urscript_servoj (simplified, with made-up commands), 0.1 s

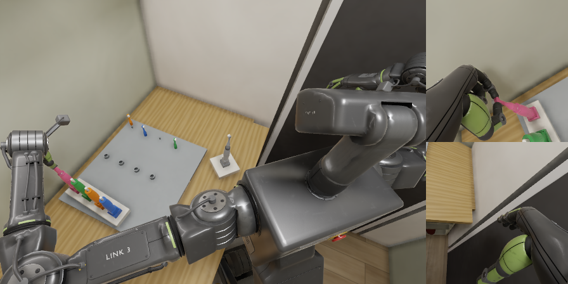R joints 69 105 -29 137 -70 79 -156, 284 -318 350, 1 0 -100, 96 29 0, 96, tips 15 -12 123, 21 106 124, 4 106 125, -13 107 122, -28 104 102. L joints 66 98 -61 92 67 -69 47, 388 647 234, 0 0 -100, -67 -75 0, 0, tips 18 -35 105, 19 -57 107, 6 -45 63, -10 -43 56, -22 -42 51. Torso joints 422. Base. Camera -83 285 848, 54 -22 -81, -31 -95 5
right: servoj([1.2069, 1.8264, -0.5022, 2.3850, -1.2208, 1.3708, -2.7291])
right: rq_move(0)
right: set_thumb([0.015, -0.012, 0.123])
right: set_index([0.021, 0.106, 0.124])
right: set_middle([0.004, 0.106, 0.125])
right: set_ring([-0.013, 0.107, 0.122])
right: set_little([-0.028, 0.104, 0.102])
left: servoj([1.1541, 1.7079, -1.0589, 1.6120, 1.1676, -1.2089, 0.8267])
left: rq_move(254)
left: set_thumb([0.018, -0.035, 0.105])
left: set_index([0.019, -0.057, 0.107])
left: set_middle([0.006, -0.045, 0.063])
left: set_ring([-0.010, -0.043, 0.056])
left: set_little([-0.022, -0.042, 0.051])
set_torso([0.422])
set_base([0.000, 0.000, 0.0000])

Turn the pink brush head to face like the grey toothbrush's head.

right: servoj([1.2057, 1.8238, -0.4996, 2.3847, -1.2216, 1.3731, -2.7272])
left: servoj([1.1509, 1.7072, -1.0637, 1.6094, 1.1683, -1.2056, 0.8260])
left: rq_move(255)
left: set_thumb([0.019, -0.043, 0.102])
left: set_index([0.020, -0.049, 0.103])
left: set_middle([0.006, -0.044, 0.063])
left: set_ring([-0.010, -0.042, 0.056])
left: set_little([-0.021, -0.042, 0.051])
set_base([0.000, 0.000, -0.0001])
